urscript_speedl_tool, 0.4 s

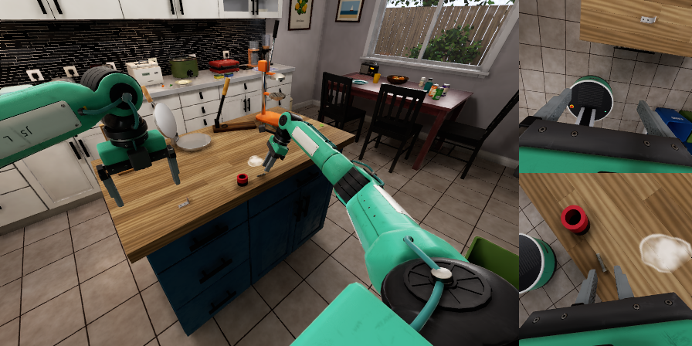R 30 518 770, -43 90 -9, -21 0 98, 28. L -244 312 374, 0 100 0, 79 0 61, 110. Camera 561, 0 58 81, 100 0 0

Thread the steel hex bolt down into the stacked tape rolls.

speedl(in_tool([-0.018, -0.001, 0.020, 0.23, -0.07, -0.47]), a=5) # right
rq_move(189) # right
speedl(in_tool([0.000, 0.000, 0.000, 0.00, 0.00, 0.00]), a=5) # left
rq_move(0) # left
